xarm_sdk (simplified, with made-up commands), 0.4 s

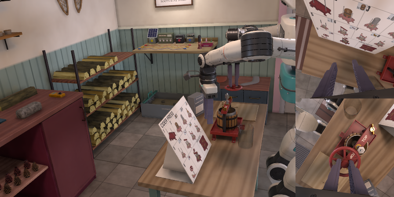R 351 -137 913, -1 -1 -100, 93 37 -1, 21. L 430 241 886, 0 0 -100, 34 -94 0, 41. Base. Camera 266 1380 1445, 33 -87 -36, -94 -32 -9
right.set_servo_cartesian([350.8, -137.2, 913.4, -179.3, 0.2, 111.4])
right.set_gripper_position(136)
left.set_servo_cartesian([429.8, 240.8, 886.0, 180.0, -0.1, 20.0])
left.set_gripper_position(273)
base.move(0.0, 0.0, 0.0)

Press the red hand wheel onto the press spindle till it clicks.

right.set_servo_cartesian([377.9, -88.1, 921.2, -179.7, 0.1, 111.4])
right.set_gripper_position(68)
left.set_servo_cartesian([429.9, 240.8, 886.0, 179.9, 0.0, 20.0])
base.move(-0.1, 0.0, 0.0)
